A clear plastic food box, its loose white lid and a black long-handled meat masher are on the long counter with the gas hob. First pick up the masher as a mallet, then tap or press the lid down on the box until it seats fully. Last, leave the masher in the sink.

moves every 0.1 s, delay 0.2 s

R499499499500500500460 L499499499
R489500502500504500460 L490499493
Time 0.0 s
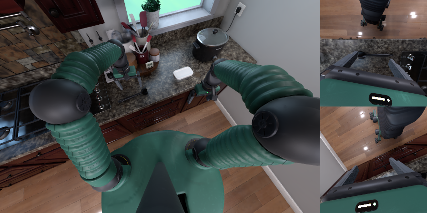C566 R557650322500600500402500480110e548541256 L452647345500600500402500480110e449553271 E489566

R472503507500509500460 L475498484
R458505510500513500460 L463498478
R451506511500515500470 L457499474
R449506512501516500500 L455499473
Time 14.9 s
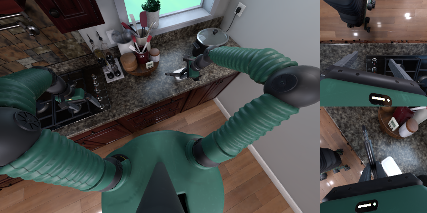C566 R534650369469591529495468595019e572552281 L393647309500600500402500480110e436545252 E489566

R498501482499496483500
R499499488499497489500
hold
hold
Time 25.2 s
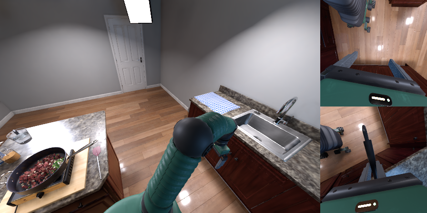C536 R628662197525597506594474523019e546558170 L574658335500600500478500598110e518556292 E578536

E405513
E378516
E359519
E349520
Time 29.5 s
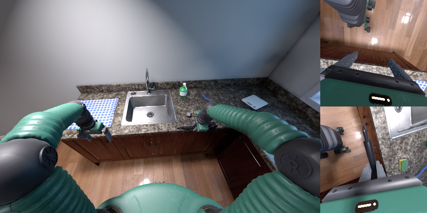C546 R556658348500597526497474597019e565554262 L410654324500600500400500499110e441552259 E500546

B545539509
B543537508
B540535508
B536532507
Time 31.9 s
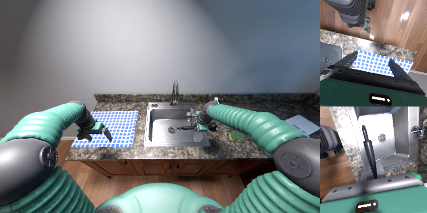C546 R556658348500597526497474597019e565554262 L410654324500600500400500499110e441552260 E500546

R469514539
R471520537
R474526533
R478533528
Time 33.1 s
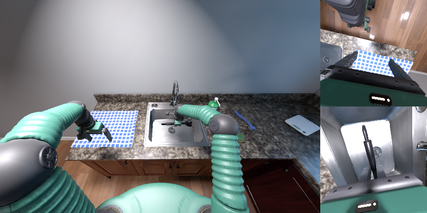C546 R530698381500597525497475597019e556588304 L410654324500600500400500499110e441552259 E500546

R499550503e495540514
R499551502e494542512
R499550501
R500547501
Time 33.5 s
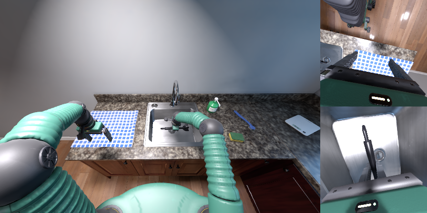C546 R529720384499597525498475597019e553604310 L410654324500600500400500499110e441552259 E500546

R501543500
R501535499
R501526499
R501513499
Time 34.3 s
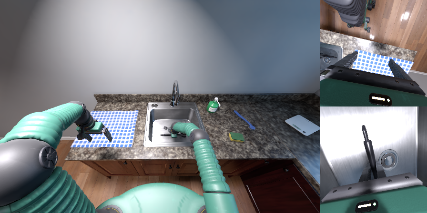C546 R529749385499597526498474597019e549628313 L410654324500600500400500499110e441552259 E500546

R500501499
R500502499
R500502499
R500503499
R501503499
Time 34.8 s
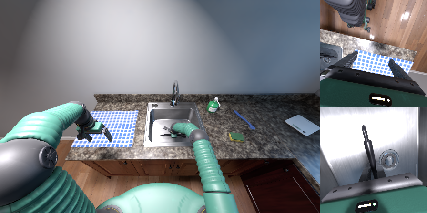C546 R529750385499597526498474597019e549629313 L410654324500600500400500499110e441552259 E500546

R500497499
hold
R501497499
hold
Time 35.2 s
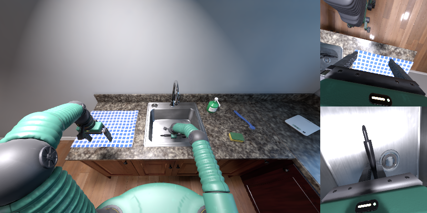C546 R529751385500597526497474597019e548630314 L410654324500600500400500499110e441552260 E500546

hold
hold
R501498499500500500540
R501497499500500500540
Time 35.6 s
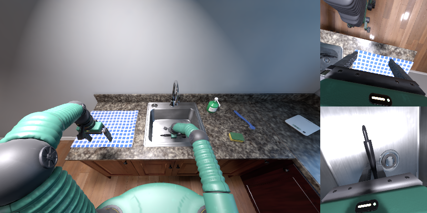C546 R529750385499597526498474597019e549630313 L410654324500600500400500499110e441552259 E500546

R501494499500500500540
R500489499500500500540
R500475498500500500540
R500461498500500500540
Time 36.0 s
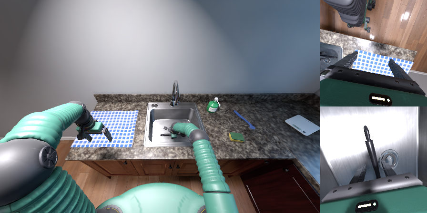C546 R529749385499597526498474597061e549629313 L410654324500600500400500499110e441552259 E500546

R501452497500500500527
R501448495
R501447493e508459492
R501447492e508460489
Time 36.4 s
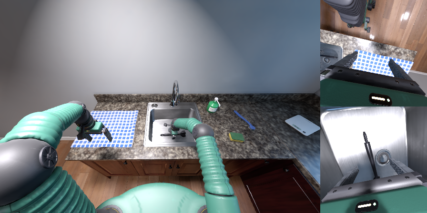C546 R529733384499596526498474596110e550616313 L410654324500600500400500499110e441552259 E500546

R501448490e508462487
R501449488e508463485
R501449485e508463482
R501450482e507464479
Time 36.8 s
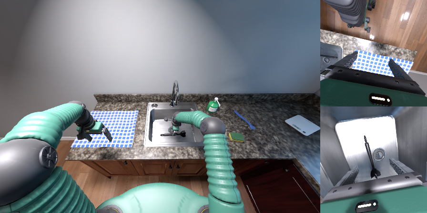C546 R529711381499596527498473596110e553597308 L410654324500600500400500499110e441552259 E500546

R500452478e506465476
R501454475e506466474
R501459472e505468474
R501466473e504474475
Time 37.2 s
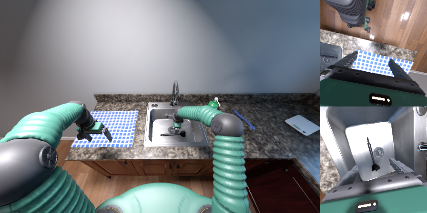C546 R529690373499596527498473596110e555580299 L410654324500600500400500499110e441552259 E500546

R501480483e502486485
R500492493e501497496
Re501501502
hold
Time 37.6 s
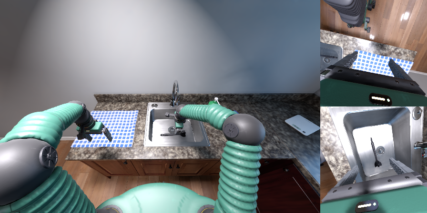C546 R529679365499596526498474596110e557568289 L410654324500600500400500499110e441552260 E500546

hold
hold
hold
hold
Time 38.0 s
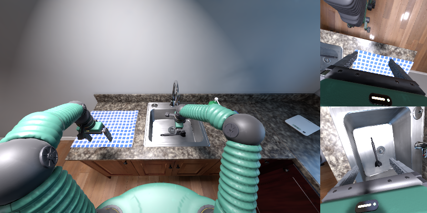C546 R529679365499597526498474597110e557569288 L410654324500600500400500499110e441552260 E500546

hold
hold
hold
hold
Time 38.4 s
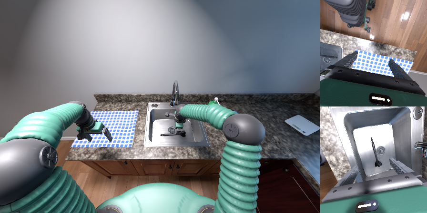C546 R529679365499597526498474597110e557569289 L410654324500600500400500499110e441552260 E500546

hold
hold
hold
hold
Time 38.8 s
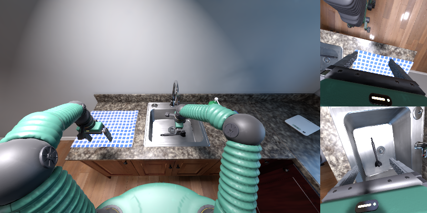C546 R529679365499597526498474597110e557569289 L410654324500600500400500499110e441552260 E500546

done
